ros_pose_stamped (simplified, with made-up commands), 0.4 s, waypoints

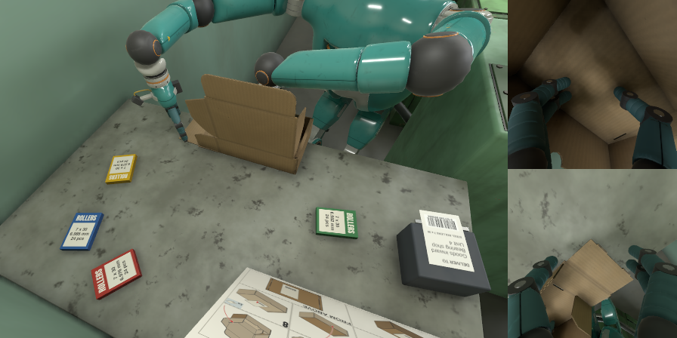R 629 -251 856, -2 4 -100, -36 -93 -3, 104, tips 0 -61 146, 12 60 147, -12 59 147. L 474 -19 819, -1 0 -100, 91 -41 -1, 63, tips 0 41 145, 12 -39 147, -12 -39 147. Base. Camera 853 309 1378, -39 -43 -81, -69 73 -5
right_pose: {position: {x: 0.6293, y: -0.2512, z: 0.8560}, orientation: {x: -0.983, y: 0.184, z: 0.014, w: 0.016}}
right_gripper: {position: 0.1036}
right_thumb: {thumb_x: 0.0000, thumb_y: -0.0611, thumb_z: 0.1458}
right_index: {index_x: 0.0115, index_y: 0.0599, index_z: 0.1467}
right_middle: {middle_x: -0.0115, middle_y: 0.0593, middle_z: 0.1468}
left_pose: {position: {x: 0.4740, y: -0.0193, z: 0.8191}, orientation: {x: -0.839, y: -0.545, z: 0.003, w: 0.003}}
left_gripper: {position: 0.0627}
left_thumb: {thumb_x: 0.0000, thumb_y: 0.0406, thumb_z: 0.1453}
left_index: {index_x: 0.0115, index_y: -0.0391, index_z: 0.1465}
left_middle: {middle_x: -0.0115, middle_y: -0.0391, middle_z: 0.1466}
base: {forward: 0.0000, left: 0.0000, turn_left: 0.000}

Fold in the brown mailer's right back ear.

right_pose: {position: {x: 0.6068, y: -0.2131, z: 0.8500}, orientation: {x: -0.984, y: 0.174, z: 0.020, w: 0.035}}
right_gripper: {position: 0.1045}
right_thumb: {thumb_x: 0.0000, thumb_y: -0.0611, thumb_z: 0.1459}
right_index: {index_x: 0.0115, index_y: 0.0597, index_z: 0.1466}
right_middle: {middle_x: -0.0115, middle_y: 0.0596, middle_z: 0.1468}
left_pose: {position: {x: 0.4742, y: -0.0192, z: 0.8059}, orientation: {x: -0.838, y: -0.546, z: -0.001, w: -0.002}}
left_gripper: {position: 0.0650}
left_thumb: {thumb_x: 0.0000, thumb_y: 0.0434, thumb_z: 0.1463}
left_index: {index_x: 0.0115, index_y: -0.0382, index_z: 0.1477}
left_middle: {middle_x: -0.0115, middle_y: -0.0385, middle_z: 0.1474}
base: {forward: 0.0000, left: -0.0001, turn_left: 0.000}
